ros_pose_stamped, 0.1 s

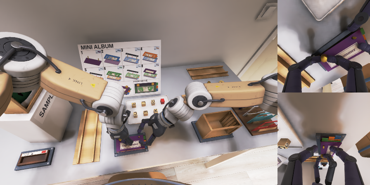R 304 -25 37, -7 58 -81, -99 -10 1, 31, tips 0 -24 146, 0 24 147. L 295 67 20, 0 1 -100, -49 -87 -1, 11, tips 0 15 130, 0 -13 130. Base. Camera 92 -5 603, 63 -3 -77, -5 -100 0
right_pose: {position: {x: 0.3039, y: -0.0252, z: 0.0370}, orientation: {x: -0.705, y: 0.640, z: 0.230, w: 0.201}}
right_gripper: {position: 0.0315}
right_thumb: {thumb_x: 0.0000, thumb_y: -0.0244, thumb_z: 0.1461}
right_index: {index_x: 0.0000, index_y: 0.0237, index_z: 0.1467}
left_pose: {position: {x: 0.2951, y: 0.0675, z: 0.0201}, orientation: {x: -0.967, y: 0.256, z: 0.003, w: 0.006}}
left_gripper: {position: 0.0114}
left_thumb: {thumb_x: 0.0000, thumb_y: 0.0150, thumb_z: 0.1301}
left_index: {index_x: 0.0000, index_y: -0.0131, index_z: 0.1304}
base: {forward: 0.0000, left: 0.0000, turn_left: 0.000}

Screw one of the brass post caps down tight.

right_pose: {position: {x: 0.3041, y: -0.0259, z: 0.0317}, orientation: {x: -0.707, y: 0.640, z: 0.224, w: 0.202}}
right_gripper: {position: 0.0349}
right_thumb: {thumb_x: 0.0000, thumb_y: -0.0239, thumb_z: 0.1462}
right_index: {index_x: 0.0000, index_y: 0.0273, index_z: 0.1484}
left_pose: {position: {x: 0.2951, y: 0.0679, z: 0.0200}, orientation: {x: -0.968, y: 0.250, z: 0.004, w: 0.005}}
left_gripper: {position: 0.0000}
left_thumb: {thumb_x: 0.0000, thumb_y: 0.0130, thumb_z: 0.1286}
left_index: {index_x: 0.0000, index_y: -0.0090, index_z: 0.1284}
base: {forward: -0.0002, left: 0.0000, turn_left: 0.000}
